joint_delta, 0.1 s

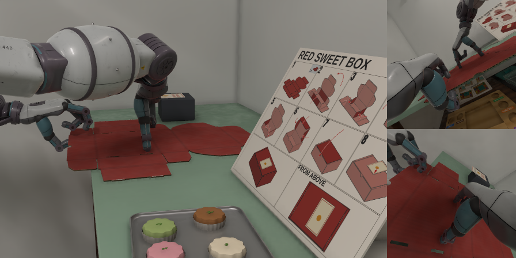R joints 61 4 -48 56 64 -66 -53, 764 140 20, 1 0 -100, 13 99 0, 75, tips 22 -7 153, 21 123 154, 9 54 93. L joints -4 9 0 110 -7 -15 16, 592 245 3, 66 1 -75, -75 -1 -66, 26, tips 24 -26 133, 25 -90 135, 8 -55 93. Torso joints 539. Base. Camera 616 -917 318, 25 94 -25, 97 -25 0

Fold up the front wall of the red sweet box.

R499497500486499507491485t500506501i500498500m500500500 L518521488527518416502499t500500500i500500500m500500500 T499 B500500500
